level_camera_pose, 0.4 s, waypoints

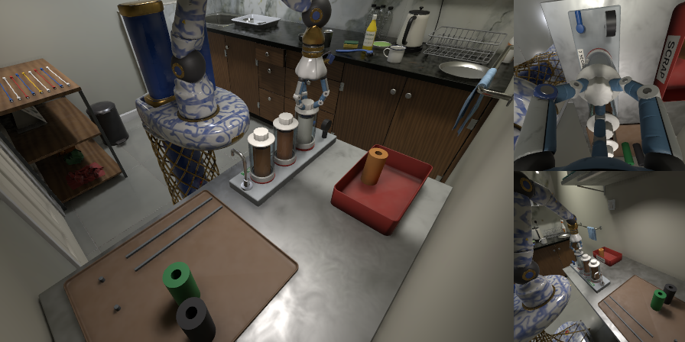R 149 382 746, 1 100 0, 19 0 -98, 34, tips 0 -26 145, 21 12 145, -21 14 145. Base. Camera 582, -3 67 74, 100 4 0
R537596437501600500519500402034t500500500i500500500m500500500 B500500500

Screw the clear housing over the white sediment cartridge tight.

R537595436500600500440501420019t500527486i468482477m530478477
